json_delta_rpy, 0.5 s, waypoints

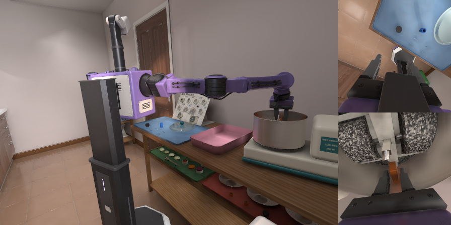R 386 -781 200, 34 -4 -94, 13 99 0, 30. L 451 270 293, 0 0 -100, 0 -100 0, 72. Base. Camera -638 -767 463, 81 54 -22, 54 -84 -7

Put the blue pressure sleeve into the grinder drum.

{"right": {"position": {"x": 0.3, "y": 8.6, "z": 50.5}, "rotation": {"roll": -0.8, "pitch": 0.2, "yaw": 0.0}}, "left": {"position": {"x": -0.1, "y": 0.4, "z": 0.1}, "rotation": {"roll": 0.1, "pitch": 0.1, "yaw": -0.1}}}
